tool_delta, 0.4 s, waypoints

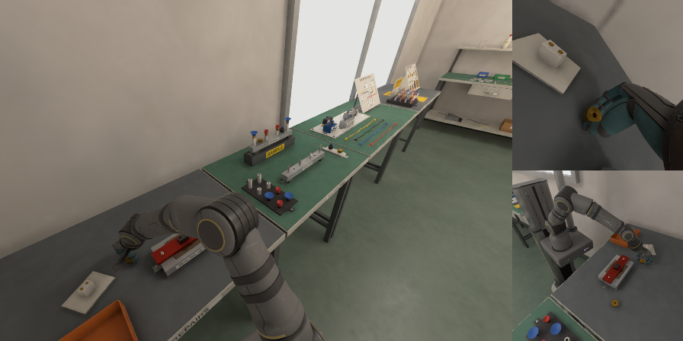R -406 611 372, 0 100 -1, -90 0 43, 21, tips 13 21 104, 18 55 105, 3 54 105. Base. Camera 625, 0 58 82, 100 0 0

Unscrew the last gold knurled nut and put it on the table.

R500500500500500500485t500510498i500493498m500497499 B500500500
